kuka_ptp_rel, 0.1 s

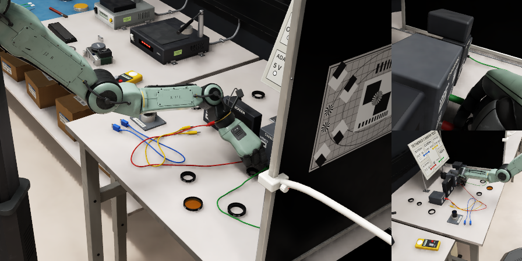R joints 56 35 47 -39 -60 101, 398 -656 21, 26 -28 -92, -72 -69 0, 0, tips 23 42 128, 25 66 131, 8 54 77, -13 52 68. Torso joints 823. Base. Camera -1091 -648 1098, 83 10 -55, 15 -99 5

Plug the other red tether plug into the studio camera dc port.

PTP_REL {A1 -0.37, A2 1.20, A3 -2.24, A4 -0.79, A5 -0.04, A6 1.92}
